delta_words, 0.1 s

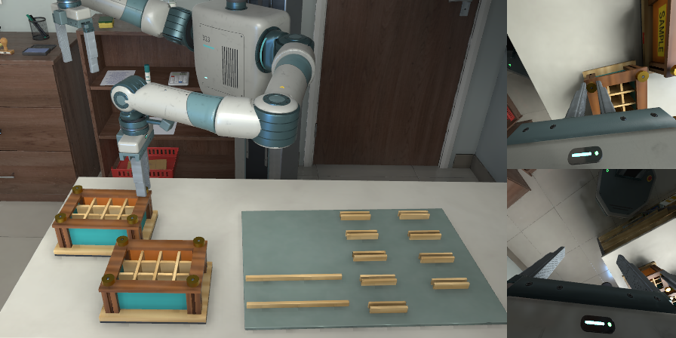R -510 491 1390, 0 100 0, 77 0 -63, 128. L -274 693 1027, 0 100 0, -10 0 -99, 24. Base. Camera 801, 1 52 85, 100 -1 0

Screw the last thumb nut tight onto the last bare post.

R right 0 tipaway 0 L right 0 tipaway 0 open 10 B500500500
